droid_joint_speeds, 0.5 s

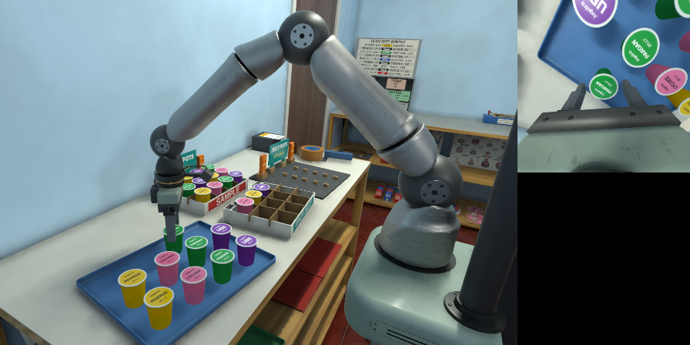R joints -13 41 8 93 -7 46 -12, 572 177 831, 0 0 -100, -59 81 0, 69. Torso joints 468. Base. Camera 49 720 1262, 44 -83 -35, -87 -48 4

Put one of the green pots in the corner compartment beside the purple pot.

[0.00, 0.01, 0.00, 0.01, 0.00, -0.02, 0.00, 0.64, 0.000, 0.000, 0.000, 0.000]
